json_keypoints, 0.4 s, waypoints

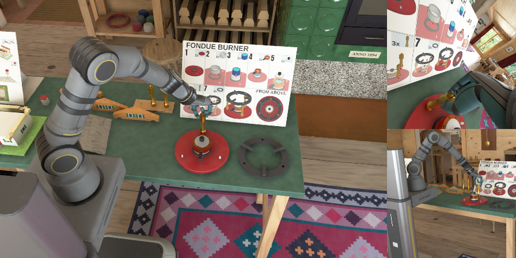R 407 -316 109, 0 0 -100, 33 -94 0, 8, tips 13 24 104, 13 53 105, 6 37 57. Base. Camera -402 -422 936, 66 12 -74, 14 -99 -3
{"arm": {"points": [407.3, -315.9, 229.3, 402.7, -303.0, 109.2, 412.0, -329.7, 109.3], "thumb": [13.1, 24.2, 103.9], "index": [13.2, 53.5, 104.8], "middle": [5.5, 36.6, 56.7]}, "base": [0.0, 0.0, 0.000]}

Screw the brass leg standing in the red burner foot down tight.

{"arm": {"points": [407.2, -316.5, 229.4, 405.9, -307.3, 109.4, 408.6, -327.1, 109.5], "thumb": [13.9, 33.8, 100.9], "index": [14.5, 43.1, 101.8], "middle": [5.6, 37.6, 53.1]}}
